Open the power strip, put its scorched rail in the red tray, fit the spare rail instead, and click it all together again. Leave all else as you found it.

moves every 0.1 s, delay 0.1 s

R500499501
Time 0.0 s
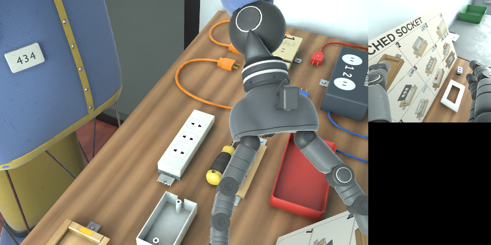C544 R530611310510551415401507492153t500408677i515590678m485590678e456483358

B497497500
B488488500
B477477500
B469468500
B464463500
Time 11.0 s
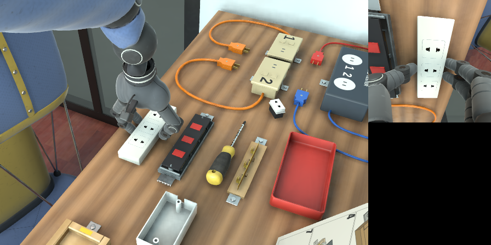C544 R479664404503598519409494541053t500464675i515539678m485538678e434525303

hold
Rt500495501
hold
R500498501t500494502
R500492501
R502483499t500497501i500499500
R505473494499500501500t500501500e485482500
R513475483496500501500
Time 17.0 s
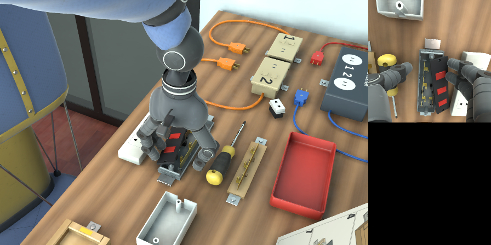C544 R495661382498600502409497542070t500453677i515545678m485545678e434517310

R499489502
R492485504502500500500
R483483507504500499500
R471489511506500498500
R462497514509501498500e477508467
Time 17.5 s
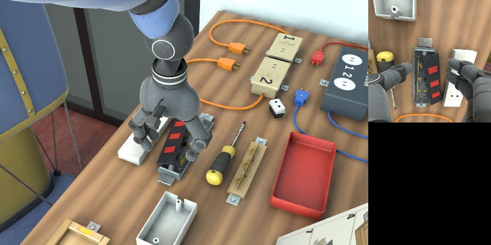C544 R487655385499600507409497542070t500453677i515545678m485545678e427515304

R462501515509501498500e478511467
R468501512508500498500e481512472
R478500509506500499500
R488499506504500500500
R494500504
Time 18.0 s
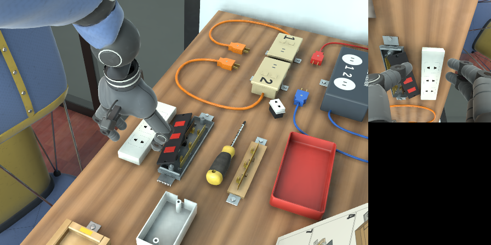C544 R473655390503598519409495542070t500453677i515545678m485545678e419519293

hold
hold
hold
R500502501t500505500i500495500m500495500
R500506502
R500509503t500505500i500495500m500495500
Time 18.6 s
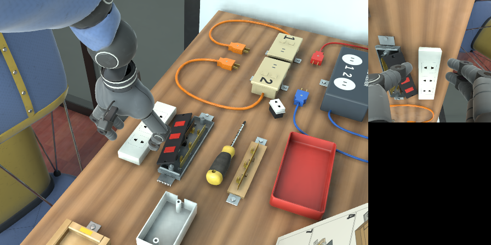C544 R472656391502598520409494542065t500455677i515543678m485543678e419521291

R500510503t500503499i500497499m500498500
R500510503t500509498i500493498m500493499
R500509503t500501500i500499500m500499500
R500508503
R500506503
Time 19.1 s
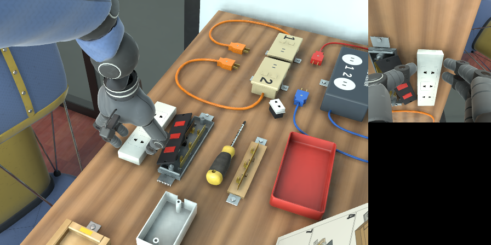C544 R472661392502598520409494542052t500463676i515537677m485537677e422524292

R500503502
hold
hold
Rt500508500i500491500m500492500
Rt500512500i500488500m500488500
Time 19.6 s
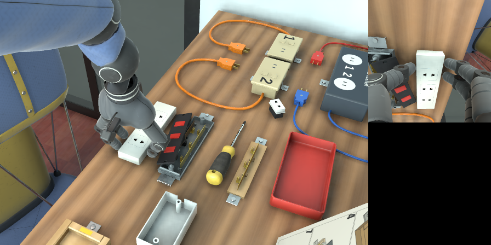C544 R472663392502598520409494542056t500460677i515538678m485539678e424525292

Rt500511500i500489500m500488500
Rt500509497i500493497m500495498
Rt500520493i500485495m500487496
Rt500530488i500478492m500480493
hold
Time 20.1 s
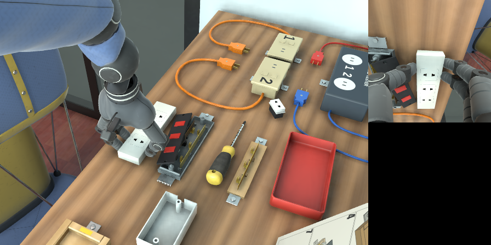C544 R472663392502598520409494542047t500465676i515534678m485534678e424525292

Rt500530489i500475492m500477493
Rt500529490i500475493
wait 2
R498495504
R496492508e498493504
R495494518500501500500
R494499525
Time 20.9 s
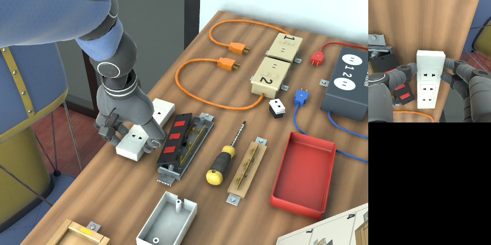C544 R471661396503598520410494543046t500466676i515534678m485534678e425523294

R496504520
R499506510
R499504504
hold
hold
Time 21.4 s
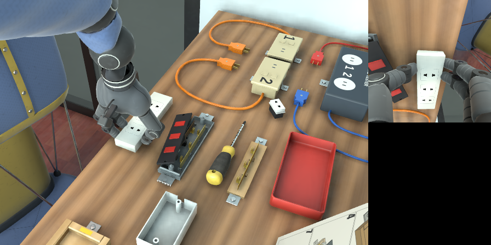C544 R470663401503598520410494543046t500466676i515534678m485534678e429524297

hold
hold
hold
R501500501
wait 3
Rt500515496i500487497m500488497
Rt500499500i500499500m500499500
Rt500499500i500501500m500501500
Rt500498500i500502500m500502500
Rt500497500i500503500m500503500
Rt500497500i500503500m500503500
Rt500497500
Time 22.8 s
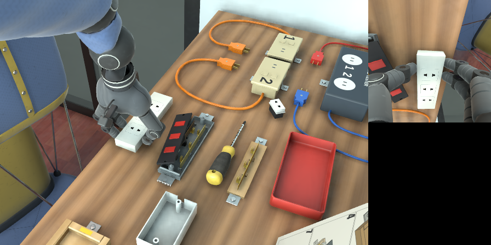C544 R470663401503598520410494543053t500463676i515538678m485538678e429525297

Rt500497500
R500497501t500497500
R500491501
R500485502
R499482502t500500501e490488500
R500486501
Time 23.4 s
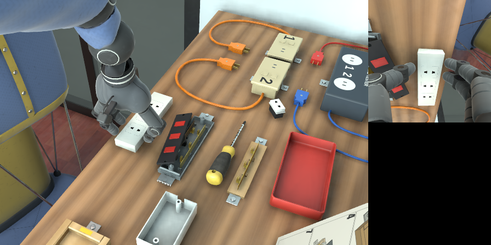C544 R470659401503598520410494543057t500460676i515539678m485539678e426521297

hold
hold
hold
hold
R503497500t500502500i500498500m500498500
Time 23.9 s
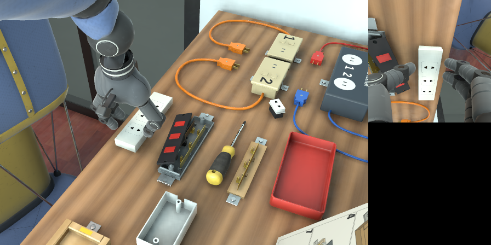C544 R470657401502598520410494543057t500460677i515539678m485539678e425520297

R507495498499500499500t500507499i500495499m500495499
R512494493496499497500t500503500i500498500m500498500
R515494489493497495500t500499500
R517495487490495494500t500498500
R516496487488494492500e503478526
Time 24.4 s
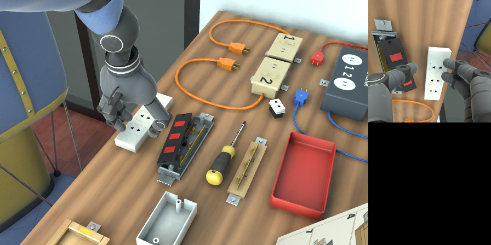C544 R476654396507599513408501540051t500463677i515536678m485536678e425514302

R516497487487494491500e503478529
R515497487487494491500e504481528
R515497486487495491500e506484527
R515497487488495492500e507486526
R512498490490496493500
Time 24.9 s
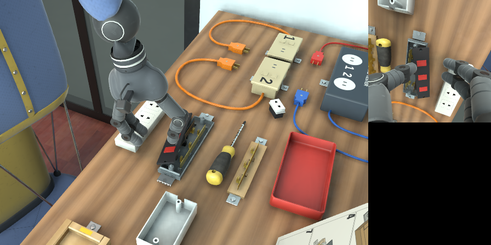C544 R484653388521598494407522528052t500462676i515537678m485537678e427506315

R507499494493497495500
R503499497
hold
R500499501
hold
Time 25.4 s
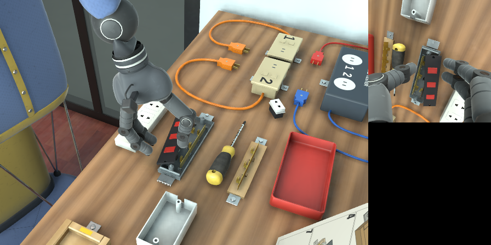C544 R488653384528595486407531521052t500462676i515537678m485537678e428503321

R500500502t500503500i500497500m500497500
R500504501501498499500t500505499i500496499m500496499
R500509501503495498500t500502500i500498500m500498500
R501513500504494498500t500505499i500495499m500496499
R501515500505494499500t500499501i500500501m500500501
R501513501503496499500i500501500
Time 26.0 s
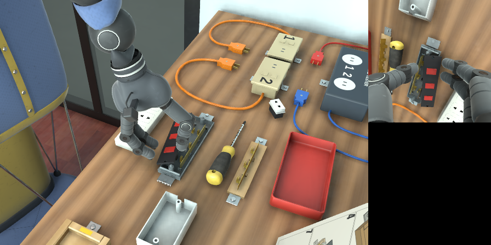C544 R489657384531595491407532517044t500466676i515533678m485533678e429507315

R501510502
R502505502499501500500t500499500e505502505
R503502501497502500500
R504500501496503500500
R504499501496503500500
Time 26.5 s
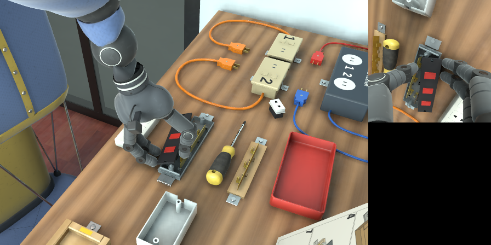C544 R490661384531595492407532515046t500465677i515534678m485533678e431510315

Rm500501500
hold
R500500500
hold
Rt500504500i500496500m500496500
